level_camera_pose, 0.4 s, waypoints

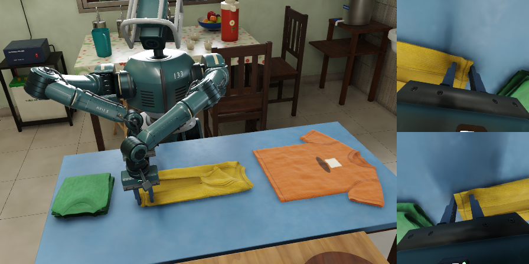R -224 761 970, 8 97 -23, 98 -4 19, 30. L -200 763 846, 3 100 7, -98 5 -19, 30. Base. Camera 1578, -2 52 86, 100 4 0
R444690493508597477598496519030 L450691462503600507402505481030 B500500500

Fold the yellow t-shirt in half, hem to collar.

R445691493508597478598496519019 L452691462504600507402505481019
